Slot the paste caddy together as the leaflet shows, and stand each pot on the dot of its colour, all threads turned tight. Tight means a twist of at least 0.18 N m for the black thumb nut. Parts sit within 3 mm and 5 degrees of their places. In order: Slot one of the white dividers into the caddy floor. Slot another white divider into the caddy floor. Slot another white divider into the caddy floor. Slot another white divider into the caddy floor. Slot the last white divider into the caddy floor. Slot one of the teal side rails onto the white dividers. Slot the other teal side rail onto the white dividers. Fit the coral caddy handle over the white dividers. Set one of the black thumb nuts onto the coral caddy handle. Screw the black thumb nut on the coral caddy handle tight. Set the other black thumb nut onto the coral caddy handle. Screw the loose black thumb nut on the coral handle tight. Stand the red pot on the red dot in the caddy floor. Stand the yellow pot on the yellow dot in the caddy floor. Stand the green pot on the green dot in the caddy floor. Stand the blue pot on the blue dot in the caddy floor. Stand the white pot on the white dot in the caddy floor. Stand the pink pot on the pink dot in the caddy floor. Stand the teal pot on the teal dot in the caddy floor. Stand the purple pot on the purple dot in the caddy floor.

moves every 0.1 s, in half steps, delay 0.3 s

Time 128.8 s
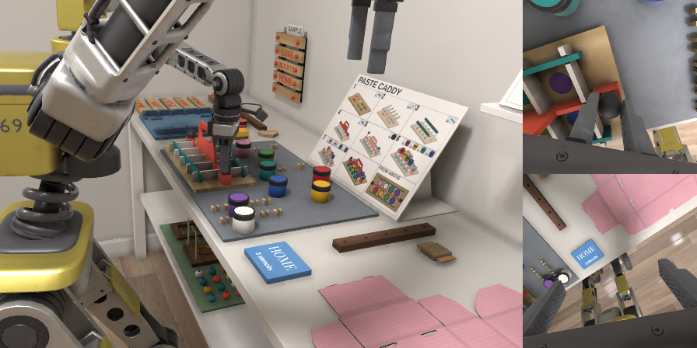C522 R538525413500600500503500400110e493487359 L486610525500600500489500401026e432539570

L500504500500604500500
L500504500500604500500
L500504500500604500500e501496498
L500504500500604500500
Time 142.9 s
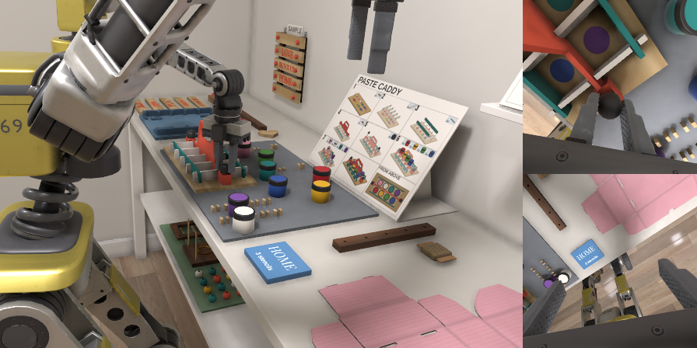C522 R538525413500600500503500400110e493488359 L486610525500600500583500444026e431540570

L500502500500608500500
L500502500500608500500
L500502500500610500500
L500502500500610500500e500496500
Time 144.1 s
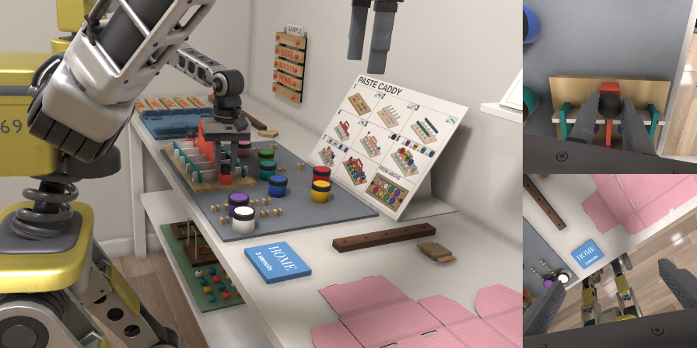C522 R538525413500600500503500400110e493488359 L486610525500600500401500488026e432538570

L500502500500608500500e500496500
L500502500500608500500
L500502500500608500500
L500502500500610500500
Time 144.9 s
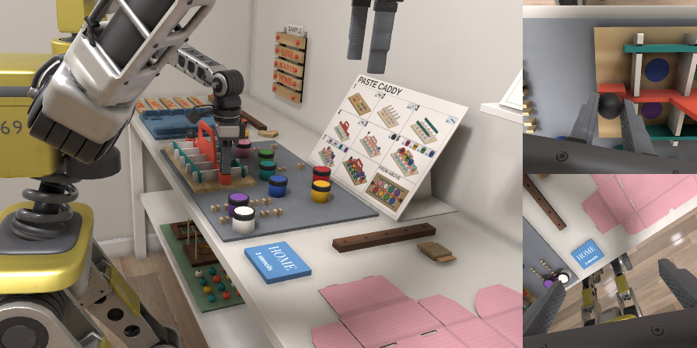C522 R538525413500600500503500400110e493488359 L486611525500600500492500600026e432538570

hold
hold
L500502500498498499510
L500502500498498499508
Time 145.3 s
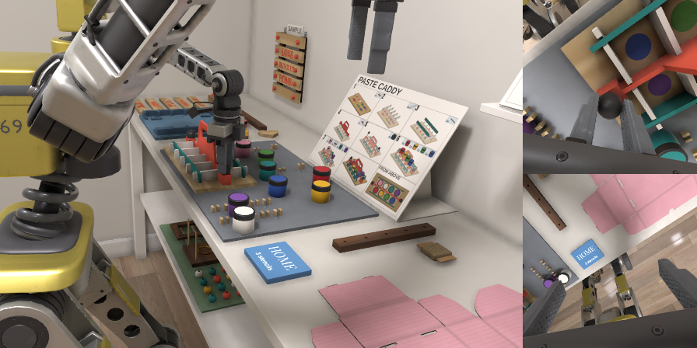C522 R538525413500600500503500400110e493488359 L486611525500600500539500592026e432538570

hold
hold
L500500500500492500500
L500500500500456500500
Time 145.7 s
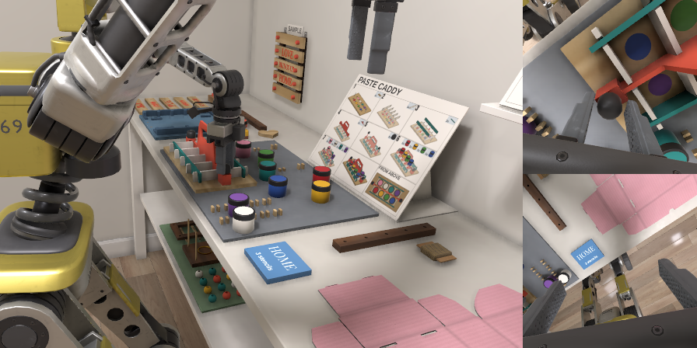C522 R538525413500600500503500400110e493488359 L486611525500600500540500592034e432538570

L500500500500416500500
L500500500500396500500
L500500500500392500500e503496497
L500500500499392502500
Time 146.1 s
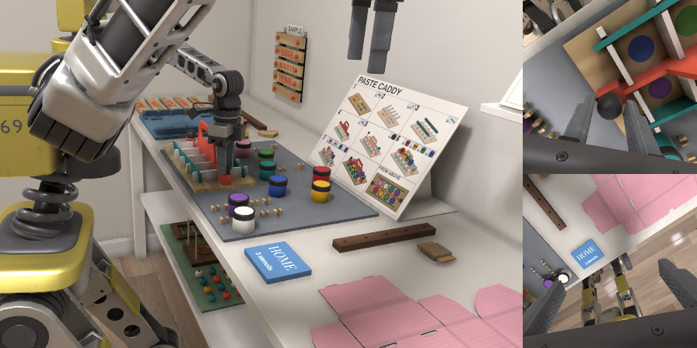C522 R538525413500600500503500400110e493488359 L486611525500600500527500596034e432538570

L502498499500392500500
L500500500500390500500
L500500500500392500500
L500500500500392500500e500498500
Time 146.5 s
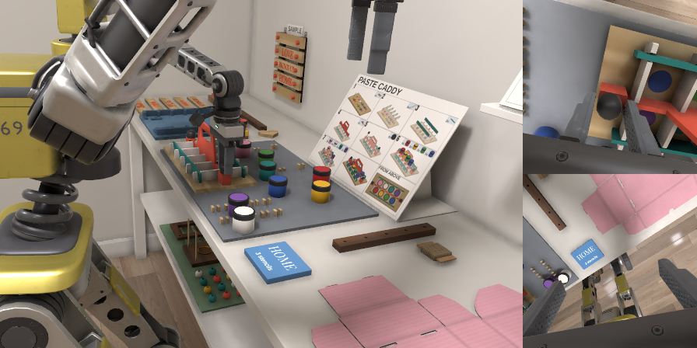C522 R538525413500600500503500400110e493488359 L486611525500600500451500587034e432538570

L500500500500392500500
L500500500500392500500
L500500500500392500500
L500500500500392500500
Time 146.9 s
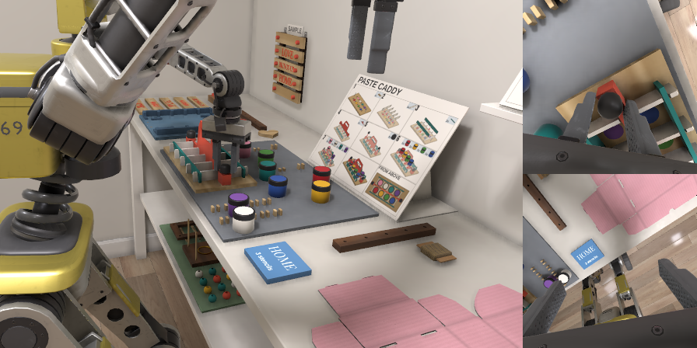C522 R538525413500600500503500400110e493488359 L486611525500600500403500524034e432539570

L500500500500392500500e501496498
L500500500500392500500
L500498500500392500500
L498500499500392500500
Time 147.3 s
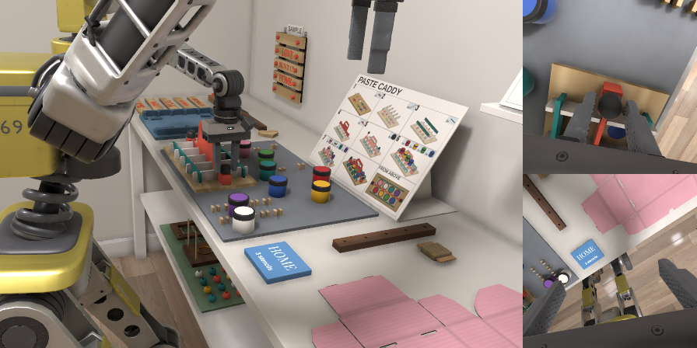C522 R538525413500600500503500400110e493488359 L486611525500600500415500447034e432539570

L500500500500392500500
L500500500500392500500e502498499
L500500500499392502500
L500500500500392500500
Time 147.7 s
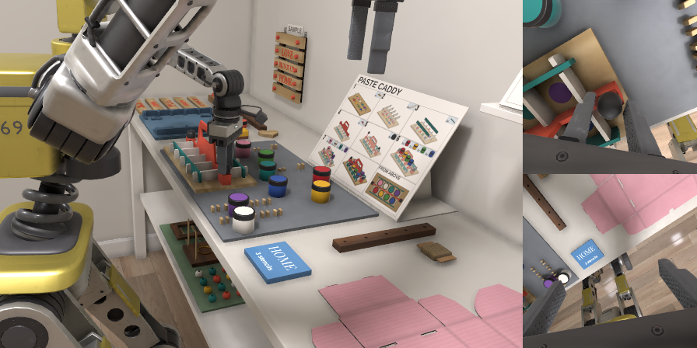C522 R538525413500600500503500400110e493488359 L486611525500600500470500405034e431539570

L500500500502392501500
L500500500500392500500
L500500500500392500500e501498498
L500500500500392500500
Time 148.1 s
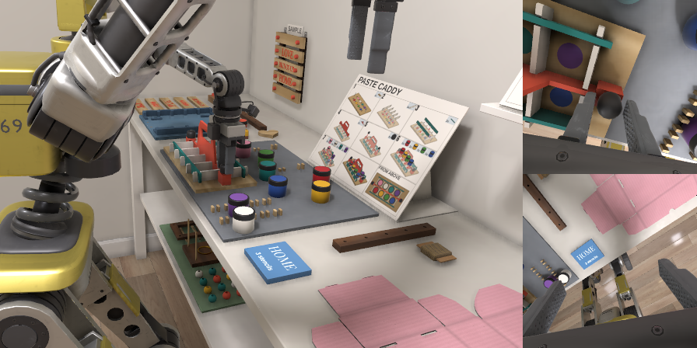C522 R538525413500600500503500400110e493488359 L486611525500600500557500418034e432539570

L500500500500392500500
L500500500500392500500
L500500500500398500500
L500500500500436500500
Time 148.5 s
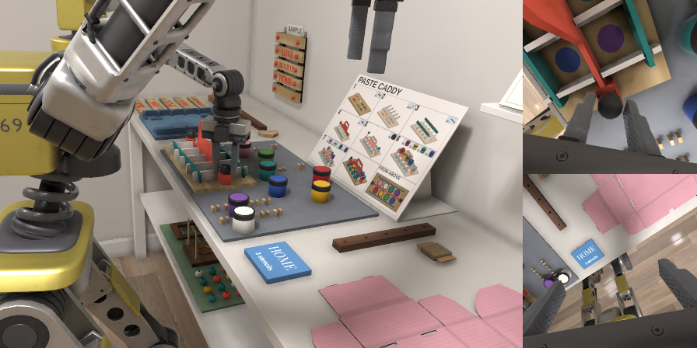C522 R538525413500600500503500400110e493487358 L486610525500600500599500484034e432540570

Re500502500 Le502494501
L500500500500496500500
L500500500500500500466
L500500500
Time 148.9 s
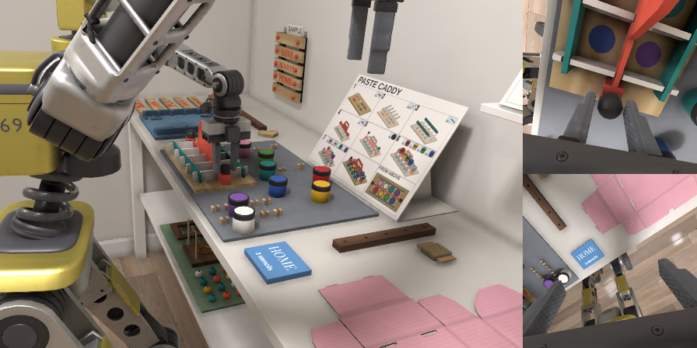C522 R538525413500600500503500400110e493487358 L486611525500600500587500549034e431540570

hold
hold
L500500500500508500500
L500500500500544500500
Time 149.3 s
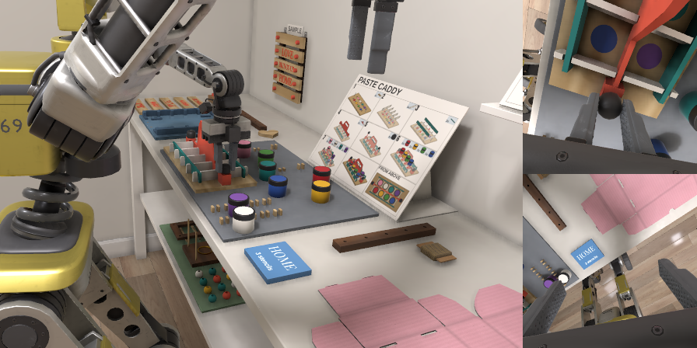C522 R538525413500600500503500400110e493488359 L486611525500600500586500551026e432540570

L500500500500584500500
L500500500500604500500
L500500500500608500500
Re500502500 L500500500500608500500e502494501
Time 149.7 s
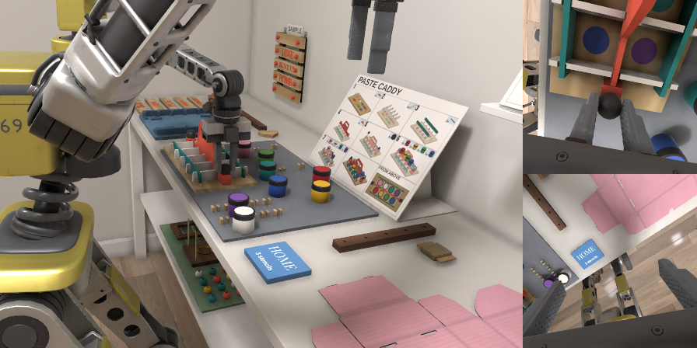C522 R538525413500600500503500400110e493488359 L486611525500600500595500530026e432540570

L500500500500608500500
L500500500500608500500
L500500500500608500500
L500500500500610500500
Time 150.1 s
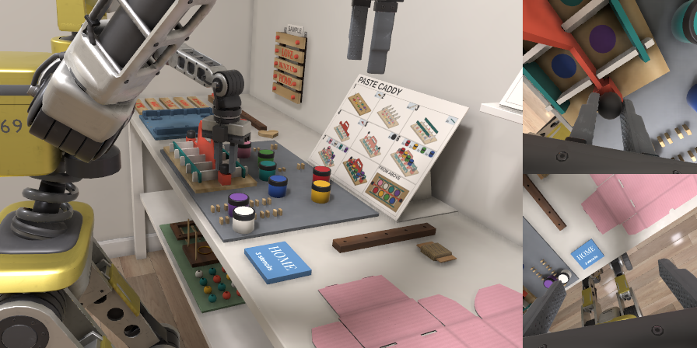C522 R538525413500600500503500400110e493488359 L486611525500600500588500453026e432540570

L500500500500610500500e501496498
L500500500500608500500
L500500500500608500500
L500500500500608500500
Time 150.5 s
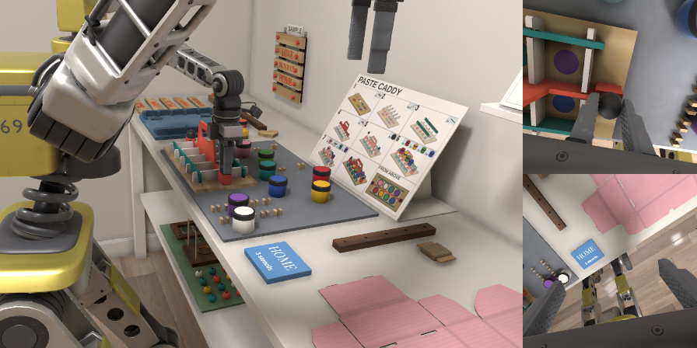C522 R538525413500600500503500400110e494488359 L486611525500600500526500403026e432540570

L500500500500608500500e501496498
L500500500500608500500
L500502500500608500500
L500502500500608500500
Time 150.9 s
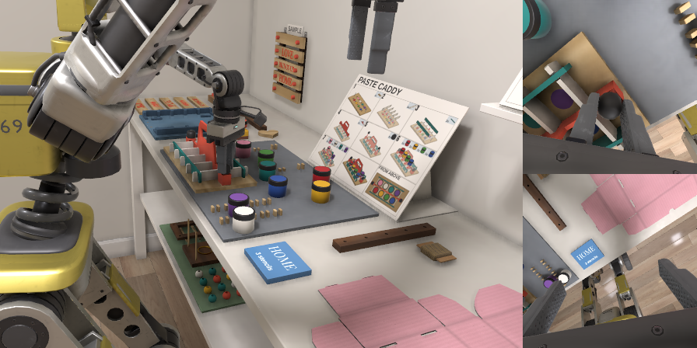C522 R538525413500600500503500400110e494488359 L486611525500600500449500414026e432539570

L500502500500608500500e501494498
L500502500500608500500
L500502500500608500500
L500502500500608500500
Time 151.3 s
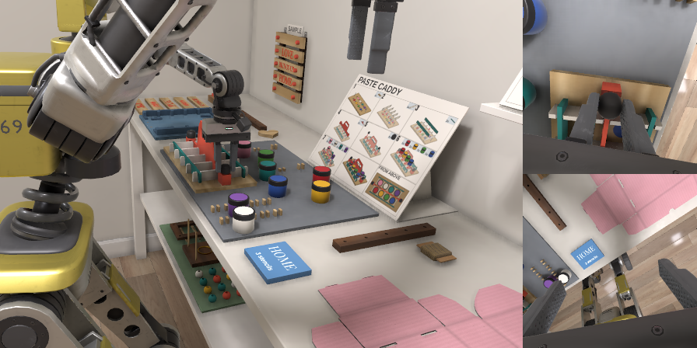C522 R538525413500600500503500400110e494488359 L486611525500600500405500468026e432539570

L500502500500610500500
L500502500500610500500
L500502500500608500500e505494497
L500502500500608500500
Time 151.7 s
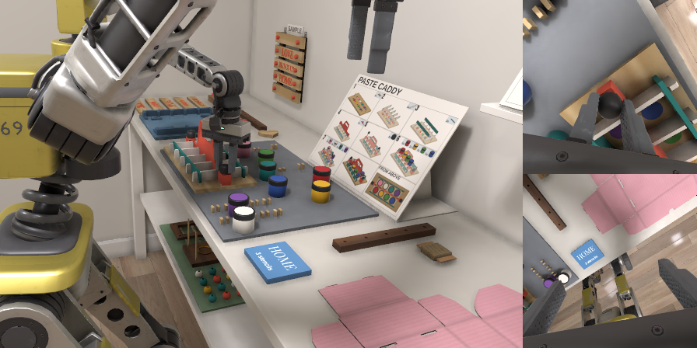C522 R538525413500600500503500400110e493488359 L486611525500600500417500555026e432539570

L500502500500608500500
L500502500500608500500
L500502500500600500500
L500502500500564500500
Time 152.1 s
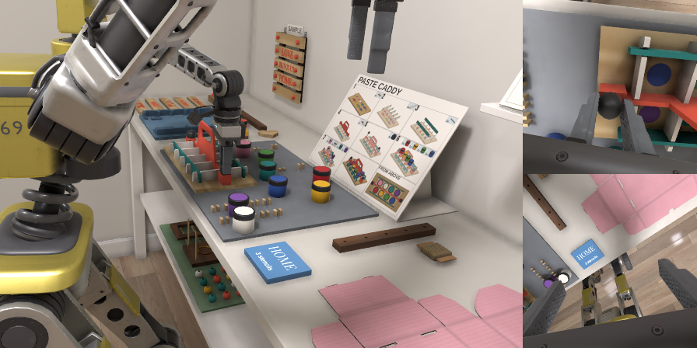C522 R538525413500600500503500400110e493488359 L486611525500600500483500598026e432538570

hold
hold
L500502500500500500500
hold
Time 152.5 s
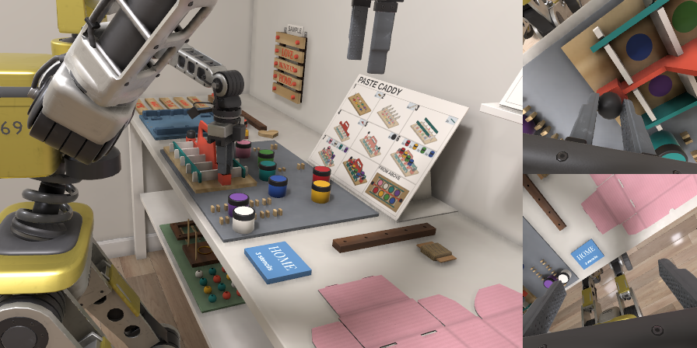C522 R538525413500600500503500400110e493488359 L486611525500600500540500592026e432538570

L500502500500500500510
L500502500500498500508
L500500500500492500500
L500500500500454500500e505494497
L500500500500414500500
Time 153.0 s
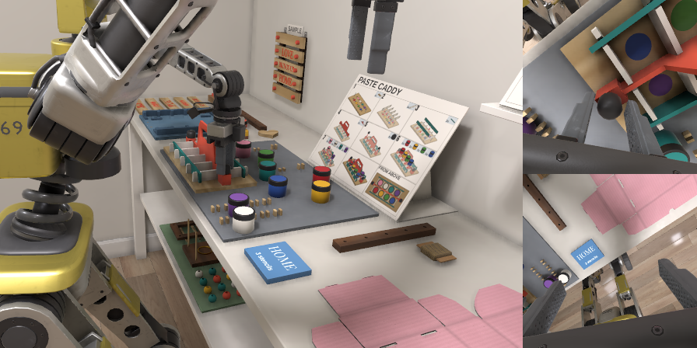C522 R538525413500600500503500400110e493488359 L486611525500600500540500591036e432539570

L502500501500396500500
L500500500500392500500
L500498500500392500500
L500500500500392500500e500498500
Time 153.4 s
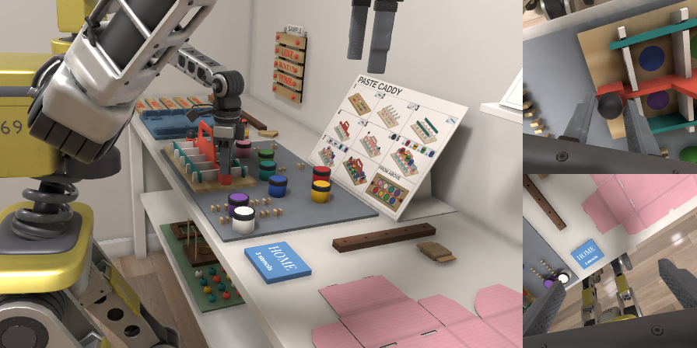C522 R538525413500600500503500400110e493488359 L486611525500600500499500600034e432538570

L500500500500392500500
L500500500500392500500
L500500500500392500500
L500500500500392500500
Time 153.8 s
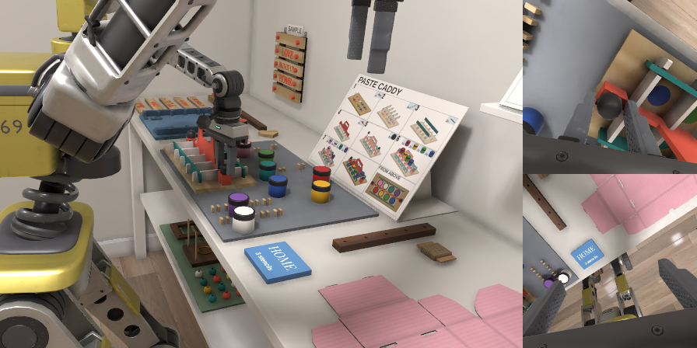C522 R538525413500600500503500400110e493488359 L486611525500600500427500568034e432538570

L500500500500392500500e501498498
L500500500500392500500
L500498500500392500500
L500500500500392500500
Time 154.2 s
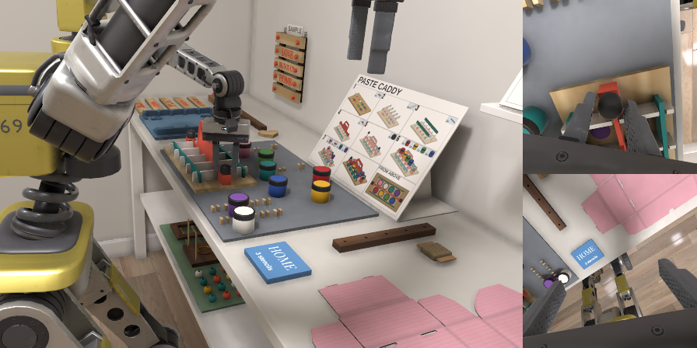C522 R538525413500600500503500400110e494488359 L486611525500600500400500504034e432539570

L500500500500392500500e501496498
L500500500500392500500
L500500500500392500500
L500500500500392500500
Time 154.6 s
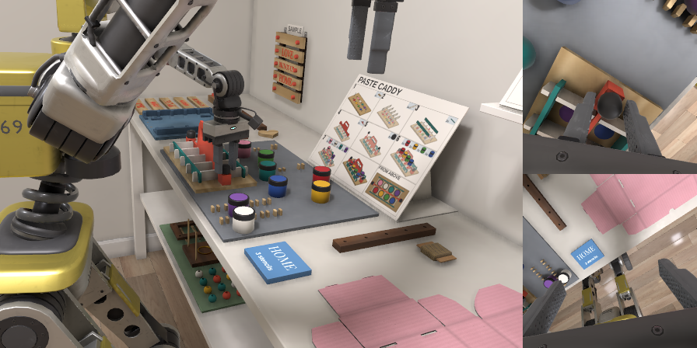C522 R538525413500600500503500400110e494488359 L486611525500600500435500424034e432539570

L500500500500392500500
L500500500500392500500
L500500500500392500500e500498500
L500500500500392500500
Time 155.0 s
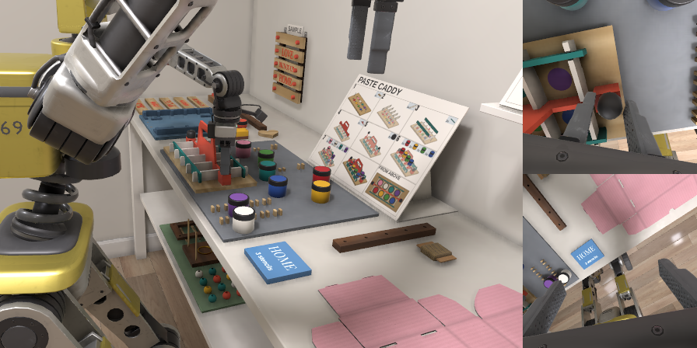C522 R538525413500600500503500400110e493488359 L486611525500600500510500401034e432539570

L500500500500392500500
L500500500499392502500
L500500500499392502500e502496499
L500500500500392500500
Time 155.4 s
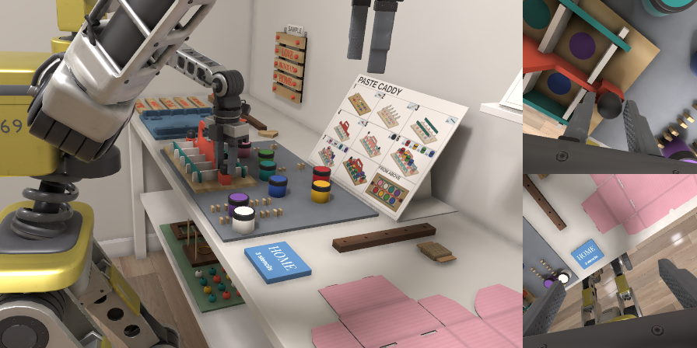C522 R538525413500600500503500400110e494488359 L486611525500600500579500438034e432540570

L500500500502392501500
L500500500500398500500
L500500500500436500500
L500500500500476500500
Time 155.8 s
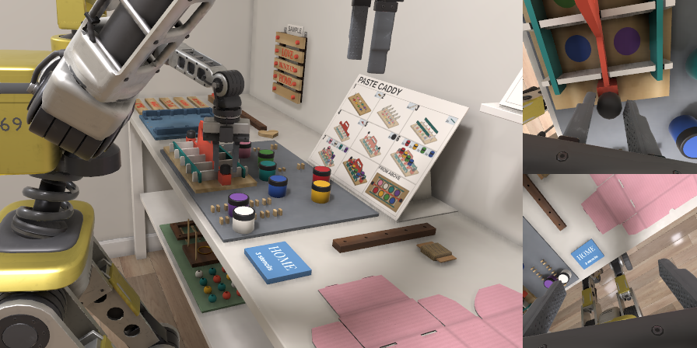C522 R538525413500600500503500400110e494487358 L486611525500600500600500504034e432539570

hold
L500500500500502500466
L500500500500502500500
hold
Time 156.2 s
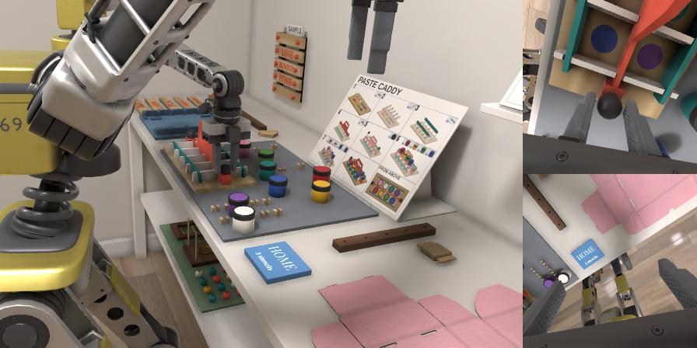C522 R538525413500600500503500400110e494487358 L486611525500600500586500551034e432540570

hold
L500500500500508500500
L500500500500544500500
L500500500500584500500
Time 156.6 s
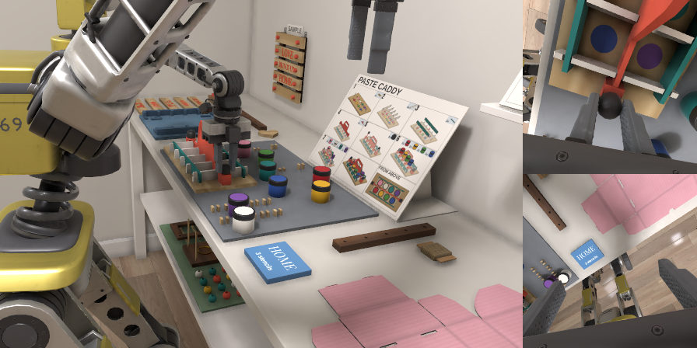C522 R538525413500600500503500400110e494487358 L486611525500600500586500551026e432540570

Re500502500 L500500500500604500500e502494501
L500500500500608500500
L500500500500608500500
L500500500500608500500
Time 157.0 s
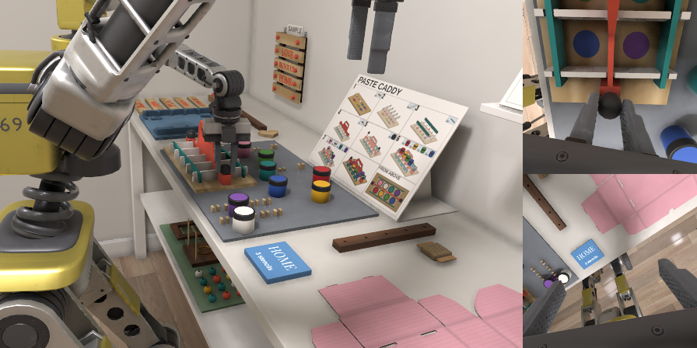C522 R538525413500600500503500400110e494487358 L486611525500600500598500521026e432540570

L500500500500608500500
Re500502500 L500500500500608500500e500494500
L500500500500608500500
L500500500500608500500
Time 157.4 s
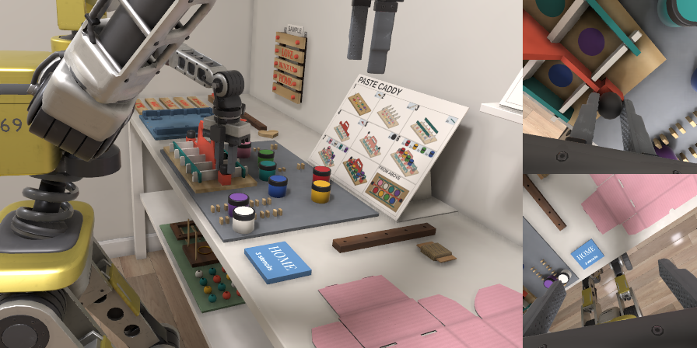C522 R538525413500600500503500400110e494488358 L486611525500600500577500436026e432540570

L500500500500608500500
L500502500500608500500
L500502500500608500500e501496498
L500502500499608502500
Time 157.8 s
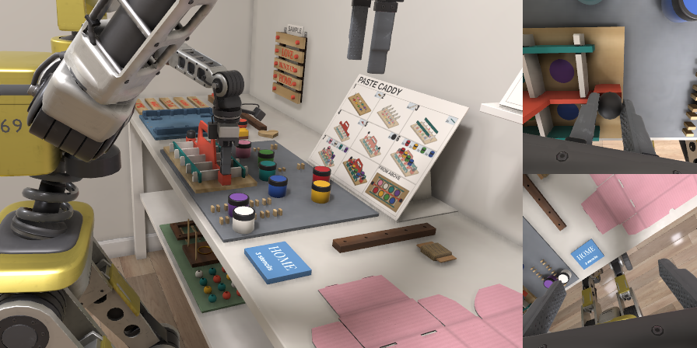C522 R538525413500600500503500400110e494488358 L486611525500600500507500400026e432539570

L500502500499608502500
L500502500500608500500
L500502500500608500500
L500502500499608502500e501494498
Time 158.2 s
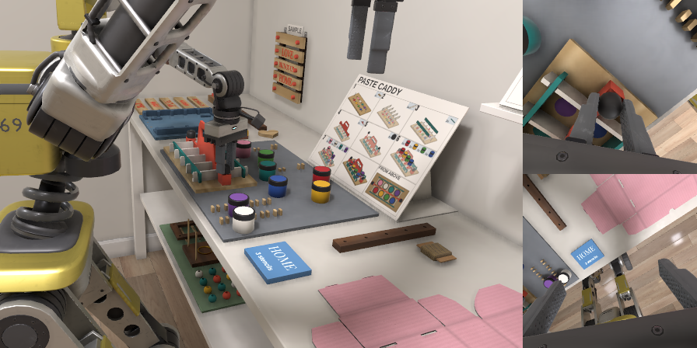C522 R538525413500600500503500400110e494488358 L486611525500600500433500426026e432539570

L500502500499608502500
L500502500499606502500
L500502500499606502500
L500502500499608502500e502496499
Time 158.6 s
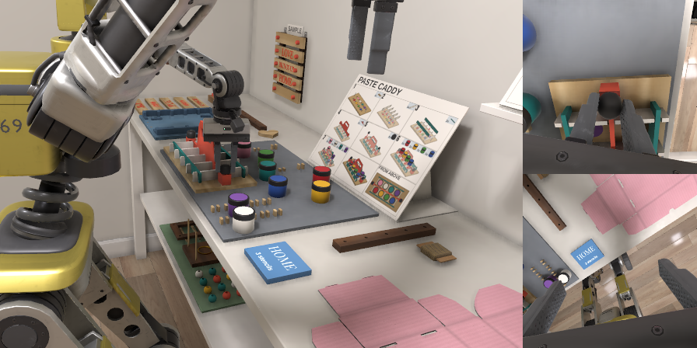C522 R538525413500600500503500400110e494488358 L486611525500600500400500497026e432539570

L500502500499608502500
L500502500500600500500
L500502500500564500500
L500502500500526500500
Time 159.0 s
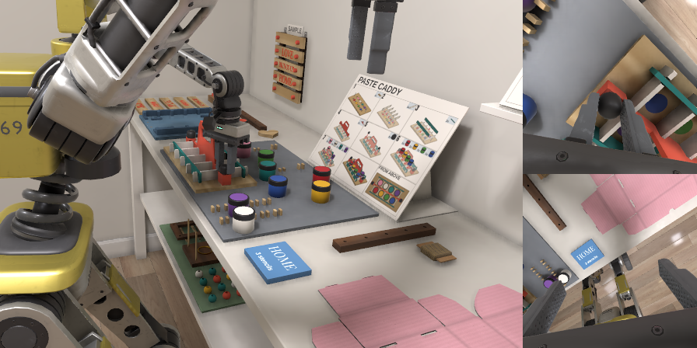C522 R538525413500600500503500400110e494488359 L486611525500600500428500570026e432539570

hold
hold
L500502500500502500510
hold
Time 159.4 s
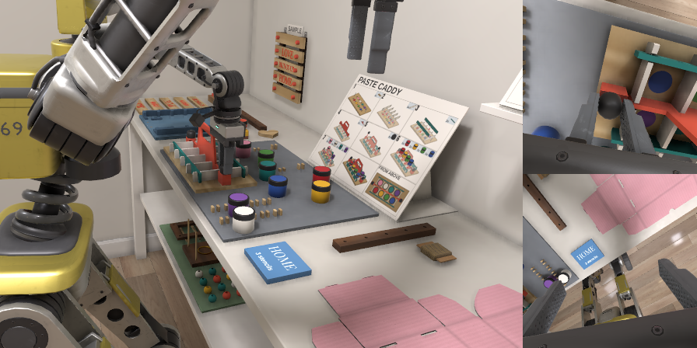C522 R538525413500600500503500400110e494489359 L486611525500600500459500591026e432539570

hold
hold
L502496501
L506472502500498500500
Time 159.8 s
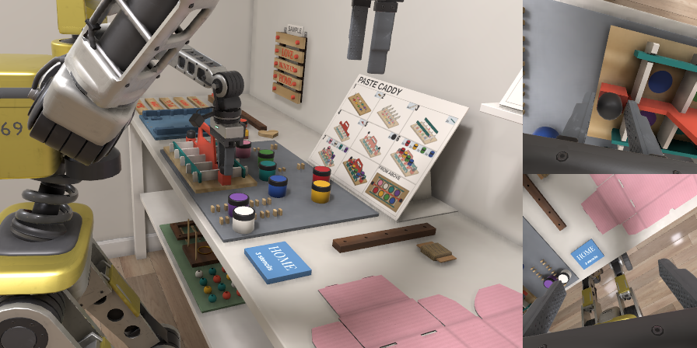C522 R538525413500600500503500400110e494489359 L486611525500600500460500592036e432539570

L516450502500492500510
L545454508500476500500e531474494
L579472515500462500509
L599490519500454500500
L604504520500450500506
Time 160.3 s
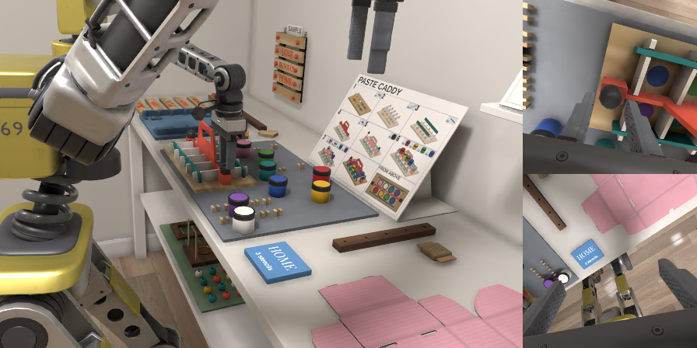C522 R538525413500600500503500400110e494489359 L487606525500600500458500591047e432538570

L606510521500450500500
L606510521500450500500
L604510520500450500500
L604510520501450498500
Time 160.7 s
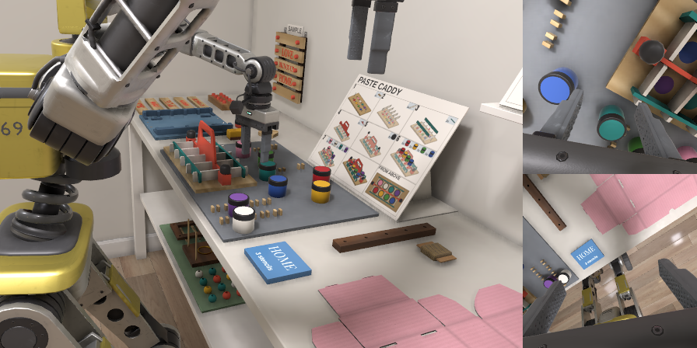C522 R538525413500600500503500400110e494489359 L507602529500600500431500572062e447533566

L604510520501450498500e578502451
L600510519501452498503e575508446
L583508516502460499500
L561508513502470499500
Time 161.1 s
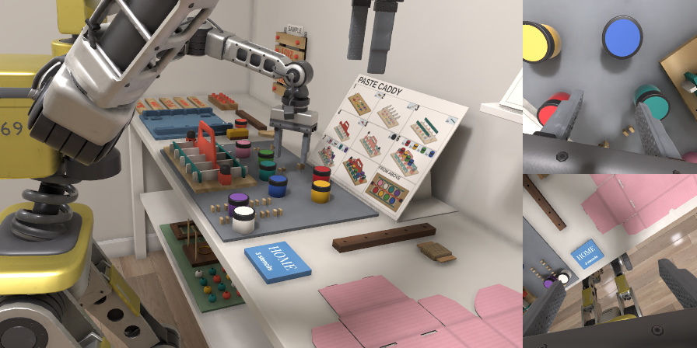C522 R538525413500600500503500400110e494489359 L530604533499600500409500542062e464534558

L533506509501484498500
L510506503
hold
hold
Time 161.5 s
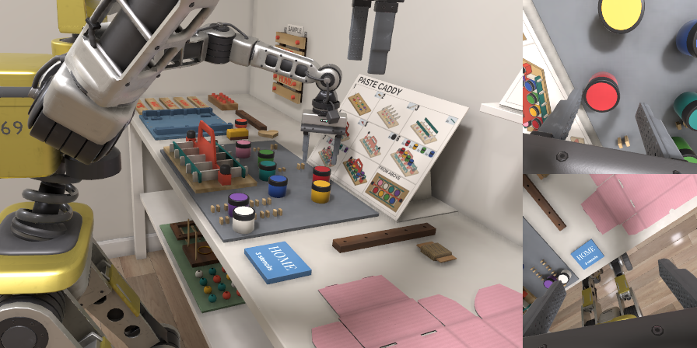C522 R538525413500600500503500400110e494488359 L548606537500600500401500513065e478536547

hold
L500514500
L500528500
L500534500
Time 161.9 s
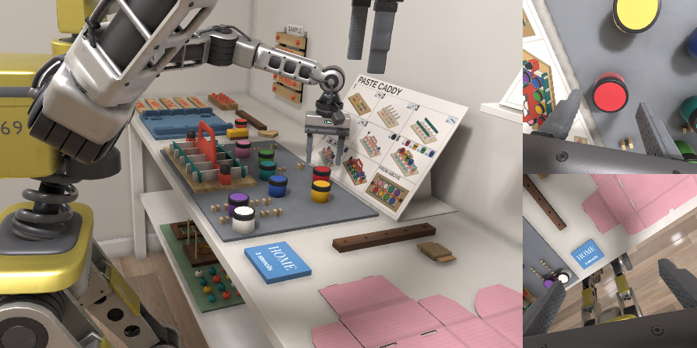C522 R538525413500600500503500400110e494488359 L549607537500600500401500511065e479537547

L500530500
L500518500
L500506500
hold
